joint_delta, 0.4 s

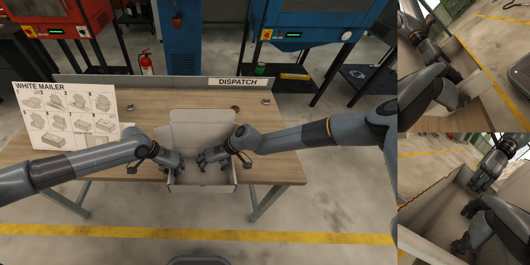R joints 75 50 -118 88 -21 21 81, 476 -57 818, 1 1 -100, 2 100 1, 65, tips 17 5 123, 27 85 125, 6 88 124, -16 88 121. L joints 36 60 -62 114 82 -48 -42, 446 105 838, 1 2 -100, 0 100 2, 10, tips 17 -34 123, 25 -60 124, 6 -60 124, -14 -61 121. Torso joints 716. Base. Head 0 50. Camera 122 0 1466, 65 0 -76, 0 -100 0

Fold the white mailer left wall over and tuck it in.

R486491502485501499491499t500502500i500502500m500500500r500500500 L529469462488418454576490t500496499i500502500m500501500r500500500 T499 B500500500
